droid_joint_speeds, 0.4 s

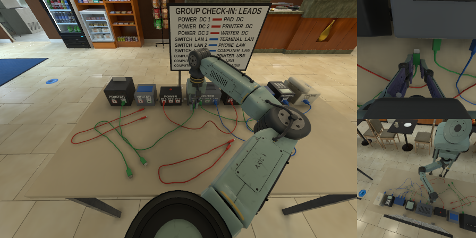R joints 55 97 -80 91 97 -99 36, 766 -83 852, 2 1 -100, 2 -100 -1, 15. Torso joints 564. Base. Head 0 46. Camera 237 0 1295, 70 0 -72, 0 -100 0

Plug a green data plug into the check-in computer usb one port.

[-0.06, -0.01, -0.02, -0.11, -0.03, 0.00, -0.05, 1.00, 0.000, 0.000, 0.000, 0.000, 0.00, 0.00]
